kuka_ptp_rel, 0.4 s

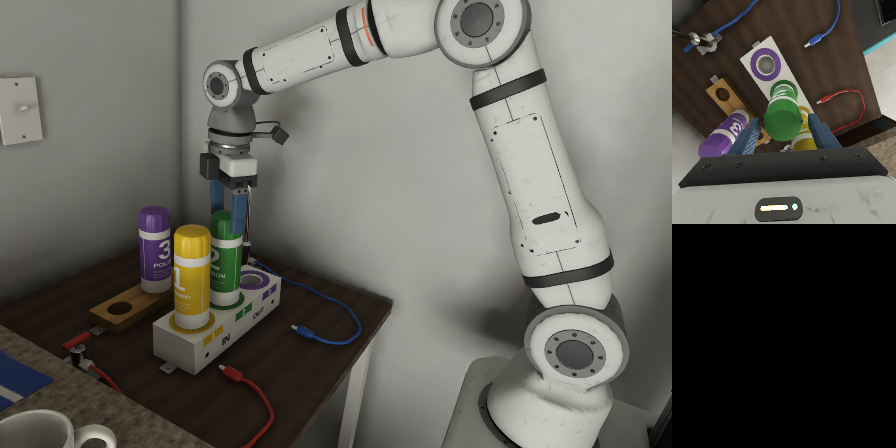R joints -1 25 91 0 64 117, 616 5 233, 1 0 -100, -89 45 -1, 68. Torso joints 489. Base. Camera 164 598 562, 35 -85 -40, -89 -43 13

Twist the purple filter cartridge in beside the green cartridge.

PTP_REL {A1 0.13, A2 0.75, A3 -6.06, A4 0.15, A5 5.54, A6 -16.33}
